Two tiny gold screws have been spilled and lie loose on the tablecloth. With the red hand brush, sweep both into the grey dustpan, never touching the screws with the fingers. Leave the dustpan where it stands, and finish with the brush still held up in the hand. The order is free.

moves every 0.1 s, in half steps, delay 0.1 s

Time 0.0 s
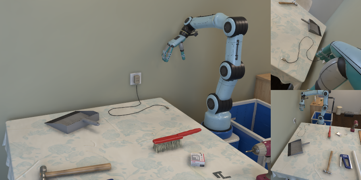C519 R569627776500600500409500458114t518487647i525624648m505625649r485625645l467623622e640560695

hold
R499502487498504499500t500503501i500496501m500496500r500496500l500497501
R498508464496510499500t500507501i500493501m500493500r500493500l500495503
R496516433492518497500t500510501i500491500m500490500r500490500l500493504
R493524402492526497500t500511500i500491500m500490500r500490500
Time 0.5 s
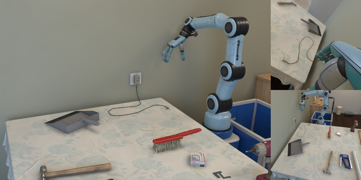C519 R568628773500600499408500461108t518493648i525618650m505619649r485620645l466619624e640561693

R492528379492534497500t500510500i500490500m500489500r500490500l501494503
R492530365491538499500t500510500i500490500m500489500r500490500l500494502
R493532361491538499500t500510500i500489500m500489500r500489500l500493503
R493532358490538500500t500511500i500490500m500489500r500489500l500491502
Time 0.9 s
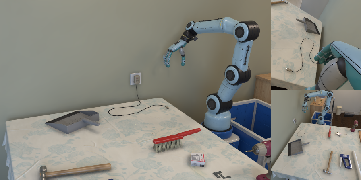C519 R567633752502600493402501481078t518507648i525603649m505603649r485604645l467609629e655566676

R493532361490538500500t500510500i500490500m500489500r500489500l500491501
R494532366489538502500t500508500i500496500m500495500r500495500
R494528376490536503500t500502500i500496500m500497500r500496500l500496500
R495526389490530503500t500502500l500496500
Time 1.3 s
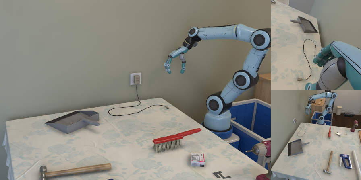C519 R565638730501599488400501501059t518518648i525595649m505594649r485595645l467600630e678575671

R495522399493528503500i500497500m500498500
R496520409493524503500t500500499i500499500m500499500l500499500
R496518416493522503500t500501500l500499500
R496518422493522503500
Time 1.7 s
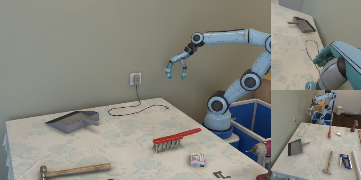C519 R564642715498599485401501516057t518518648i525592649m505593649r485593645l467597630e697581684

R496516426493520503500
R497516427495520504500
R496516426495520504500
R496516426495520504500
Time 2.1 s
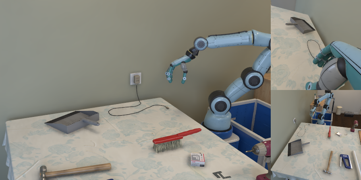C519 R564645703496598483404500527056t518519648i525592649m505593649r485593645l467596630e705583708

R496516426493520503500e465502664
R496516426493520503500
R495516423493520503500
R495518421493522503500
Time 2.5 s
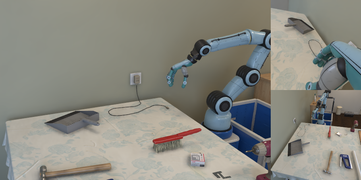C519 R563648691492598481407500537056t518519648i525592649m505593649r485593645l467596630e698582734

R496516419493522503500
R495520413493524503500
R496522402492526504500
R494526391492530504500
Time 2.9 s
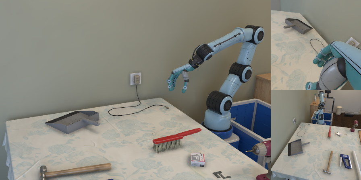C519 R562650680489597479412500547056t518519648i525592649m505593649r485593645l467596630e685579746

R494530376492532504500
R494532366491536506500
R494534359491538506500
R494536356491538506500
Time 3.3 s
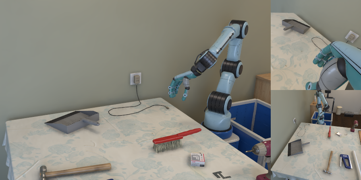C519 R561655658481596478424499565056t518519648i525592649m505593649r485593645l467596630e654569741

R495536354491538506500
R495538354491538506500
R495542354493540507500
R495546357493538507500
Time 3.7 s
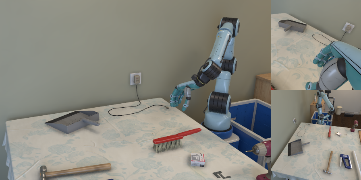C519 R559660635472594480439499579056t518519648i525592649m505593649r485593645l467596630e636564716

R494554366493536507500
R494562381494532508500
R497566410494524508500
R497562442494516508500
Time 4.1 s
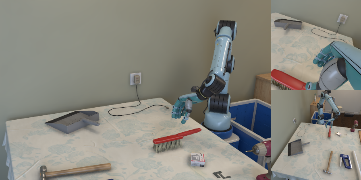C519 R558669615465592483455499589056t518519648i525592649m505593649r485593645l467596630e627567690

R499544470
hold
hold
hold
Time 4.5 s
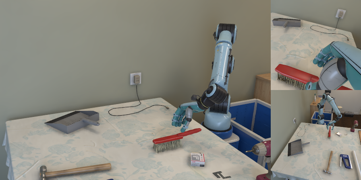C519 R558675611462591483458500591056t518519648i525592649m505593649r485593645l467596630e625569684

hold
hold
R500514500i500499500r500497500l500497500
R500530500t500505500i500497500m500499500
R500546497t500502500i500498500r500499500l500499500
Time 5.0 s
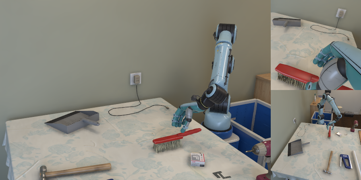C519 R558677611462591483458500591054t518520648i525591649m505593649r485591645l467593630e625569683

R500552497t500503500i500498500m500499500r500498500l500498500
R501550498t500512498i500493499m500496499r500494500l500494500
R500544500t500503500i500496500m500497500r500497500l500497500
R500532500t500503500i500495500m500495500r500495500l500496500
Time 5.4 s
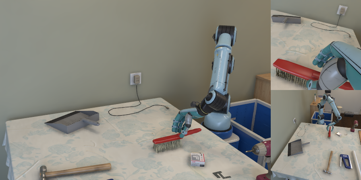C519 R558684611462591483458500591041t518529647i525585649m505589649r485587645l467589630e623571679

R499520502t500501500i500496500m500496500r500495500l500495500
Rt500503500i500495500m500495500r500495500
Rt500503500i500495500m500495500r500495500l501495500
Rt500503500i500495500m500496500r500495500l501495500
